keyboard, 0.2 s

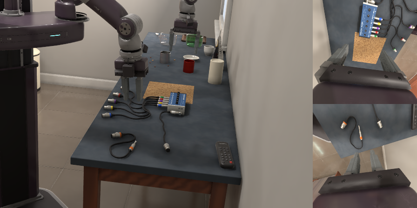R -36 495 1335, 10 99 3, 97 -9 -21, 32. L 148 461 1851, -1 100 0, -99 -1 10, 94. Camera 701, 3 36 93, 100 -8 0

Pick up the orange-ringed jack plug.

R> f16 L> f15
